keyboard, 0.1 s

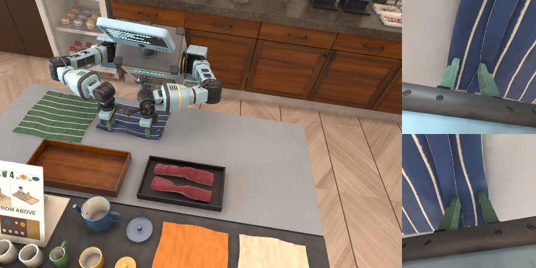R -350 995 957, 0 100 3, -13 3 -99, 34. L -166 995 928, 1 100 4, 12 -4 99, 34. Base. Camera 1010, 6 73 68, 100 -9 0

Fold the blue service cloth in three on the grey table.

R> w2 z6 L> w2 z6
